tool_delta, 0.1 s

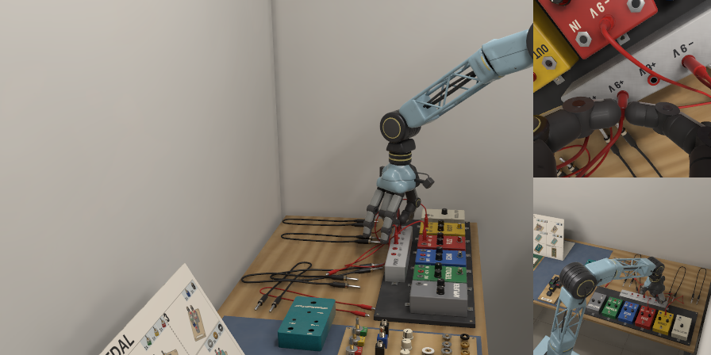R 328 639 1742, -1 100 4, -76 2 -64, 3, tips 0 -13 158, 30 95 176, 0 13 160, -30 95 176. Base. Camera 722, -1 27 96, 100 5 0

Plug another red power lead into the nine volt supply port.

R500500513500501500497t500522485i500500500m500466474r500500500 B500500500
